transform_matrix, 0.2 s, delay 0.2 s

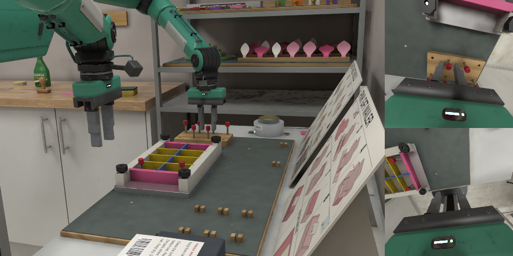R 361 -59 1000, 0 0 -100, 0 -100 0, 40. L 436 451 895, 0 -1 -100, -100 0 0, 27. Base. Camera 800 -799 1231, -31 92 -25, 95 31 -4
right matrix: 1.000 0.000 -0.001 0.361 0.000 -1.000 0.004 -0.059 -0.001 -0.004 -1.000 1.000; gripper: 0.040
left matrix: -0.003 -1.000 0.002 0.436 -1.000 0.003 -0.006 0.451 0.006 -0.002 -1.000 0.895; gripper: 0.027
base: 0.000 0.000 0.000

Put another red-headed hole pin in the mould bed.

right matrix: 1.000 0.000 -0.001 0.360 0.000 -1.000 0.004 -0.059 -0.001 -0.004 -1.000 0.999
left matrix: -0.003 -1.000 0.001 0.436 -1.000 0.003 -0.007 0.450 0.007 -0.001 -1.000 0.895; gripper: 0.010
